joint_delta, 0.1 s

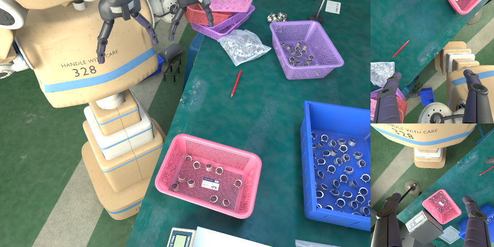R joints 152 -19 -122 46 59 111 -154, 278 50 407, 0 0 -100, 0 100 0, 126, tips 0 -74 146, 0 74 147. L joints 16 145 44 132 -64 73 -101, 192 289 330, 0 0 -100, 0 -100 0, 126, tips 0 75 146, 0 -74 147. Torso joints 375. Camera 830 -100 837, -52 29 -81, 50 87 0

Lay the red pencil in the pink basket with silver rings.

R499499481506496482483500 L499506483506526493511500 T524
